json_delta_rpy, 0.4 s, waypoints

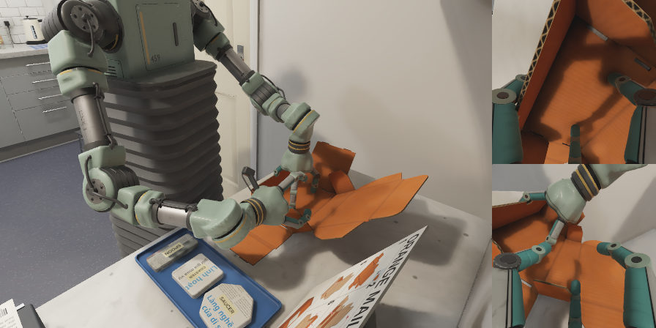R 543 -85 109, 26 94 -23, 93 -18 32, 81, tips 0 -48 147, 41 24 147, -42 28 146. L 495 50 17, -3 1 -100, 70 71 -1, 118, tips 0 65 147, 55 -32 146, -64 -34 146. Base. Camera 726 -672 538, -42 76 -49, 88 48 -1

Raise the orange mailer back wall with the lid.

{"right": {"position": {"x": -51.7, "y": 12.1, "z": -9.4}, "rotation": {"roll": 0.6, "pitch": -5.3, "yaw": 1.3}, "grip": 0.53, "thumb": {"thumb_x": 0.0, "thumb_y": -0.3, "thumb_z": 0.2}, "index": {"index_x": 0.3, "index_y": 0.1, "index_z": 0.0}, "middle": {"middle_x": 3.6, "middle_y": -11.0, "middle_z": 0.0}}, "left": {"position": {"x": -3.8, "y": 2.2, "z": -13.5}, "rotation": {"roll": 0.5, "pitch": 2.4, "yaw": -0.3}, "grip": 0.72, "thumb": {"thumb_x": 0.0, "thumb_y": -1.5, "thumb_z": 1.0}, "index": {"index_x": -1.5, "index_y": 0.6, "index_z": 1.0}, "middle": {"middle_x": 7.5, "middle_y": 1.1, "middle_z": 2.0}}}
